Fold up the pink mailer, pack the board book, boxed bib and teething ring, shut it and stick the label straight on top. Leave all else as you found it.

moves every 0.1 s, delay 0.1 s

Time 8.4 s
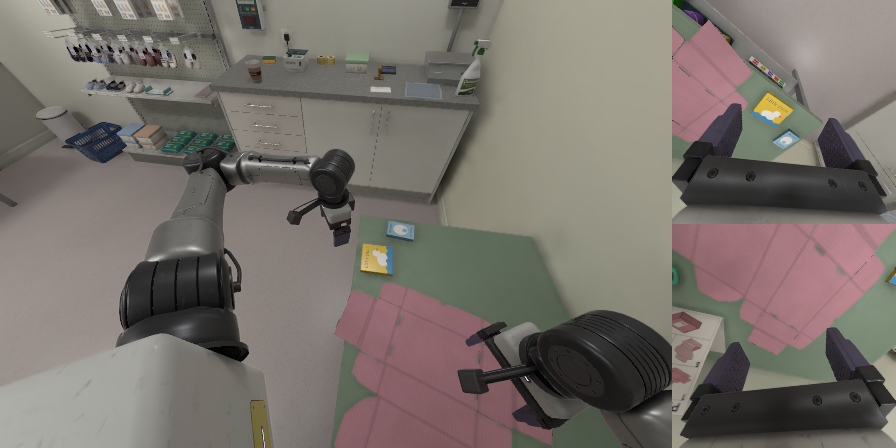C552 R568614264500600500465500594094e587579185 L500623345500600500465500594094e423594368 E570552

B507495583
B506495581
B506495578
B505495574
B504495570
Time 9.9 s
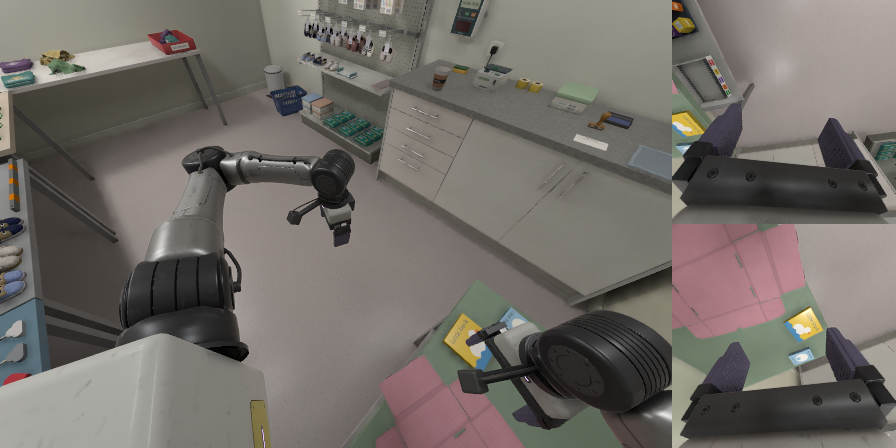C552 R569614264500600500465500594094e586579185 L500623345500600500465500594094e423594368 E570552

hold
hold
hold
hold
E495501
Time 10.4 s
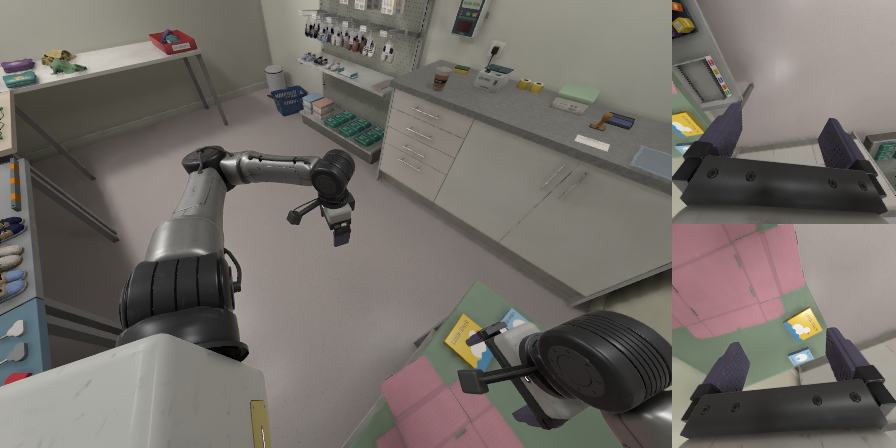C552 R568614264500600500465500594094e587579185 L500623345500600500465500594094e423593368 E570552

E476504
E446508
E411512
E381517
E360520
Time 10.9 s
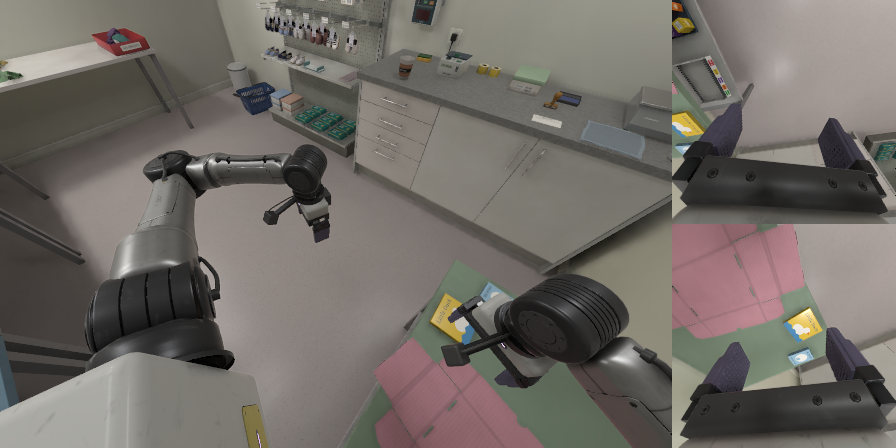C554 R562614276500600500449500586094e594579201 L480622343500600500449500586094e401593352 E560554

E349522
E351521
E364519
E388516
E421511
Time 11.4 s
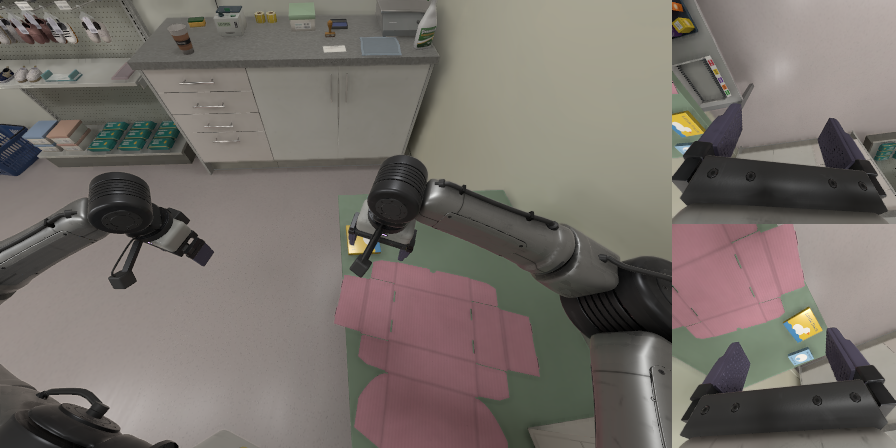C560 R519612308500600500404500527094e593578276 L413621300500600500404500527094e349592252 E516560

hold
hold
hold
hold
hold
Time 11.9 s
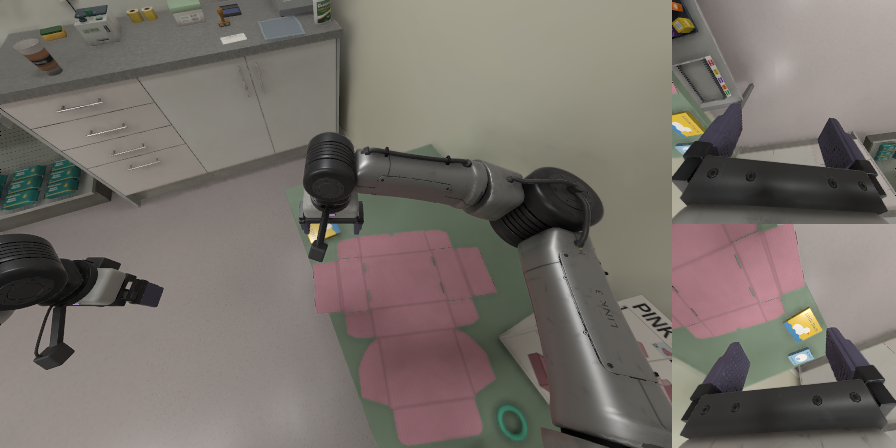C562 R499612311500600500400500500094e579577300 L399620275500600500400500500094e351591211 E500562

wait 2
R510518505500511500496 L522503507504509490500
R521536511500522499500 L543506513509518481500
R527544513499527499500 L553506515511522477500
R526542513499527500500 L554505515511523476500e504516514
R525542513500527500500 L553503516511523475500e511537517
